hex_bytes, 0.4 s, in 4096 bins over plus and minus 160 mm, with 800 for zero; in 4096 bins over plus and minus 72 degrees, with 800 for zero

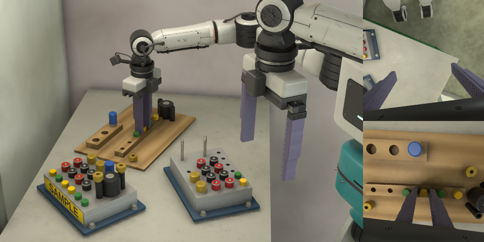R -105 854 1556, 0 100 0, 52 0 85, 28. L 155 551 909, 0 100 0, 40 0 -91, 128. Base. Camera 894, 0 47 88, 100 -1 0

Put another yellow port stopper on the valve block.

800800800800800800EFF800800800800800800000800800800
